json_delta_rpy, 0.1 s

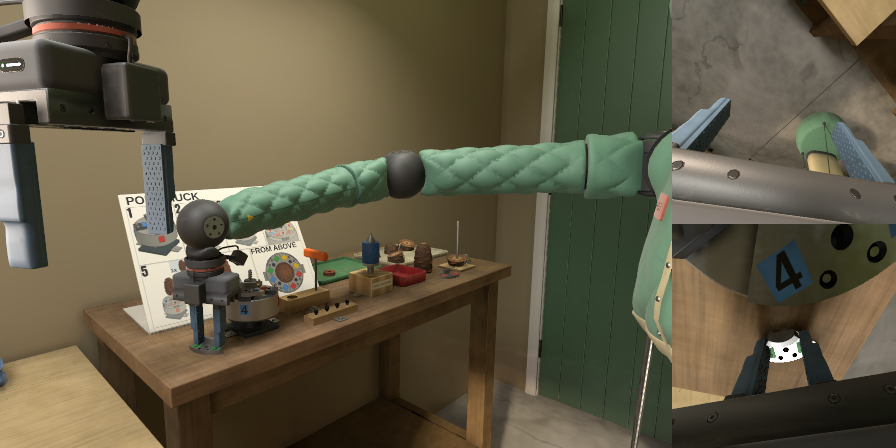R 902 152 20, 0 0 -100, -100 2 0, 33. L 705 567 295, 0 0 -100, 0 -100 0, 110. Base. Camera 447 827 350, 30 -94 -16, -95 -30 -1

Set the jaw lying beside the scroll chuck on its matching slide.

{"right": {"position": {"x": -0.7, "y": -0.2, "z": 3.9}, "grip": 0.00}}
